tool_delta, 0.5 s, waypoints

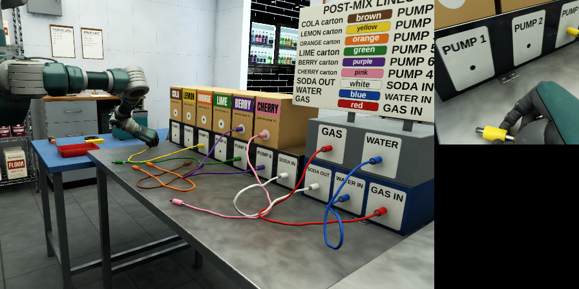R -306 361 1518, 15 77 62, 97 0 -23, 4, tips 17 33 124, 16 58 125, 7 44 69, -10 40 61, -21 40 55. Base. Camera 1195, 1 23 97, 100 -3 0

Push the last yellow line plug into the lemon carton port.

R516501478500499501496t501523491i504477490m500500495r500501496l499501496 B500500500
